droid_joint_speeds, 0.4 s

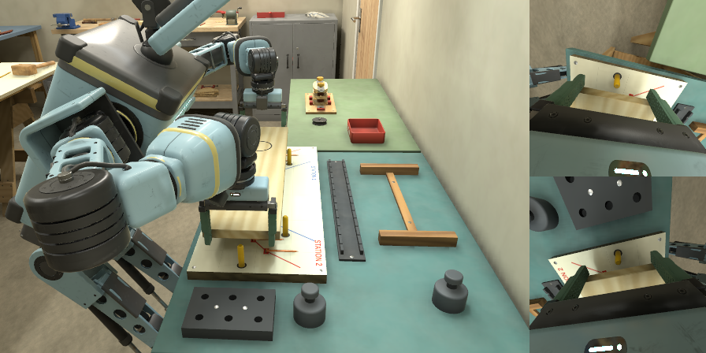R joints 143 72 -106 141 -81 89 -22, 336 -289 927, 0 -2 -100, -100 0 0, 110. L joints 129 73 -90 141 98 -94 158, 337 291 928, -1 2 -100, 100 0 -1, 110. Torso joints 365. Base. Camera 447 -973 1406, -8 89 -45, 100 7 -2

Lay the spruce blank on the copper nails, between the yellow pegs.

[-0.06, 0.01, -0.03, 0.02, -0.08, -0.04, 0.01, 0.00, -0.07, 0.02, -0.04, 0.03, -0.09, 0.05, 0.00, 0.00, 0.000, 0.000, 0.000, 0.000]
